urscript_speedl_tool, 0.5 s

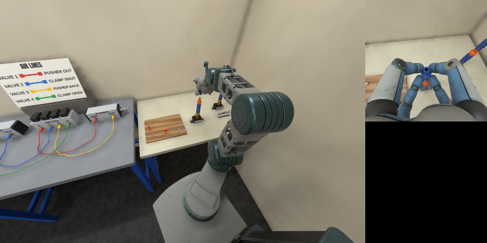R 118 428 679, -10 67 73, 77 52 -37, 21, tips 0 -20 156, 20 0 156, 0 20 156, -20 0 156. Base. Camera 742, 0 74 67, 100 0 0

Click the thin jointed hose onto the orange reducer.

speedl(in_tool([-0.027, 0.027, 0.032, -0.01, -0.01, 0.00]), a=5)
rq_move(245)
set_thumb([0.000, -0.002, 0.002])
set_index([0.000, 0.000, 0.000])
set_middle([-0.002, -0.003, -0.004])
set_ring([0.000, 0.000, 0.000])
set_base([0.000, 0.000, 0.000])
